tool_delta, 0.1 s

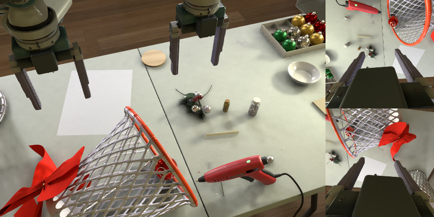R -190 433 385, 0 100 0, -95 0 -31, 80. L 66 448 491, 0 100 0, -95 0 -31, 80. Camera 769, 0 77 64, 100 0 0

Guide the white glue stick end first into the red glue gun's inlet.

hold
